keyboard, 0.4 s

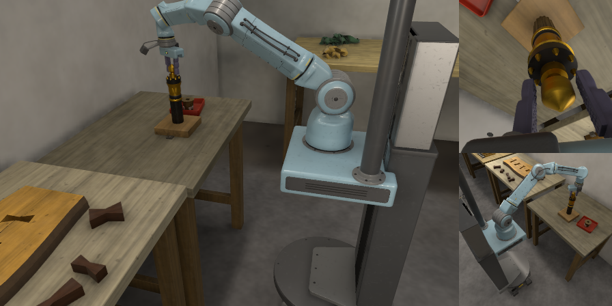R -244 388 1355, 0 100 -1, 68 -1 -73, 40. Base. Camera 1419, -1 49 87, 100 3 0

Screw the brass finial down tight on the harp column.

> a5 s16 q52
